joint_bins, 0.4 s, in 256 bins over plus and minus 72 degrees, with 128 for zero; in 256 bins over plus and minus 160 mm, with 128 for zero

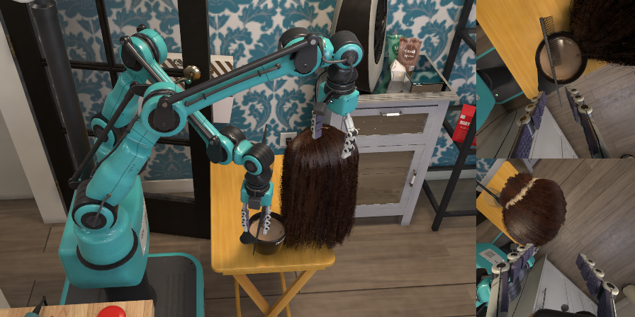R joints -2 35 67 0 90 -32, 640 -161 452, 0 0 -100, 56 -83 0, 87. L joints -38 30 127 0 90 113, 458 -152 146, 0 0 -100, 97 -26 0, 42. Torso joints 7. Camera 347 -1097 1209, 5 76 -65, 100 -7 0

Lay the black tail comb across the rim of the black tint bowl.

128 128 128 128 128 128 192 122 116 112 128 128 134 92 128
